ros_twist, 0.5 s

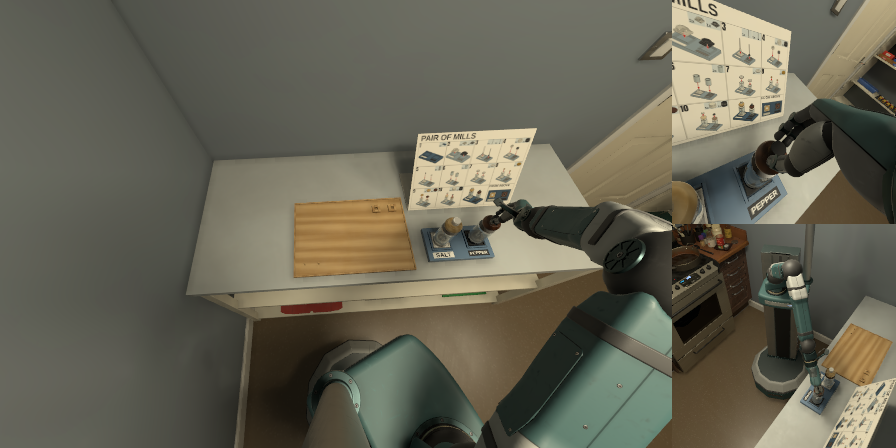R 615 338 182, -4 26 -97, 99 17 0, 24, tips 15 26 124, 24 65 125, 6 65 125. Base. Head 62 62. Camera -30 230 885, 22 42 -88, 88 -47 0

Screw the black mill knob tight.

twist: {linear: {x: 0.000, y: 0.000, z: 0.000}, angular: {x: 0.00, y: 0.00, z: 0.00}}
gripper: {position: 0.060}
thumb: {thumb_x: 0.000, thumb_y: -0.027, thumb_z: 0.000}
index: {index_x: 0.000, index_y: 0.033, index_z: 0.000}
middle: {middle_x: 0.000, middle_y: 0.032, middle_z: 0.000}
cmd_vel: {linear: {x: 0.000, y: 0.000}, angular: {z: 0.000}}
head: {pan: 0.00, tilt: 0.00}
